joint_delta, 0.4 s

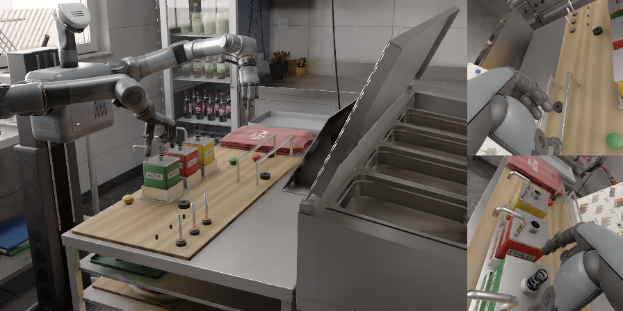R joints 71 85 -59 122 113 -55 -18, 513 -141 173, -1 3 -100, 36 93 2, 59, tips 16 -5 124, 28 97 125, 6 44 75, -13 40 67. L joints 83 80 -66 92 118 -66 -25, 624 254 241, -1 0 -100, -57 82 0, 36, tips 17 -21 124, 26 -73 124, 6 -73 124, -13 -40 67. Torso joints 632. Base. Camera 1389 -1451 649, -41 86 -31, 90 43 -2

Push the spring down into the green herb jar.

R511505515496517481503501t500500500i499500500m500501499r500500500 L500500500501500500500501t500500500i500500500m500500500r500500500
